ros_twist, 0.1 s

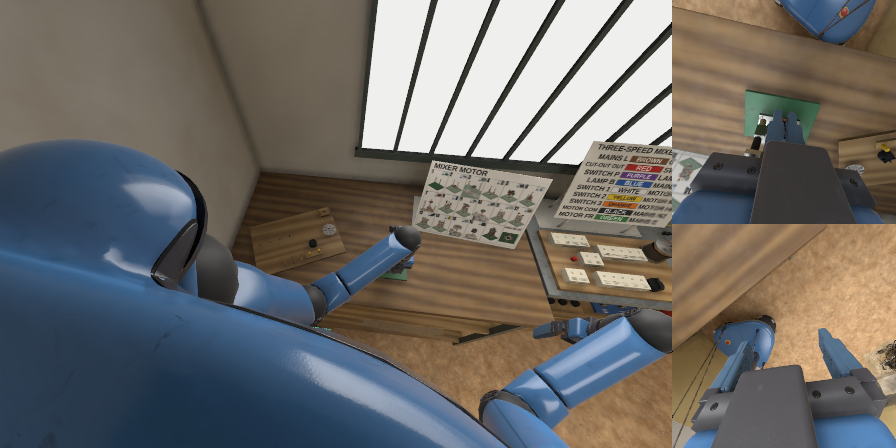R 452 -441 202, 0 0 -100, 0 -100 0, 94. L 467 28 106, 0 0 -100, -40 92 0, 7. Base. Head 30 58. Camera 90 34 921, 46 27 -85, 50 -87 0

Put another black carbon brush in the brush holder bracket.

right_twist: {linear: {x: 0.000, y: 0.000, z: 0.000}, angular: {x: 0.00, y: 0.00, z: 0.00}}
right_gripper: {position: 0.094}
left_twist: {linear: {x: 0.023, y: 0.002, z: -0.004}, angular: {x: 0.00, y: 0.00, z: 0.00}}
left_gripper: {position: 0.000}
cmd_vel: {linear: {x: 0.000, y: 0.000}, angular: {z: 0.00}}
head: {pan: 0.00, tilt: 0.00}
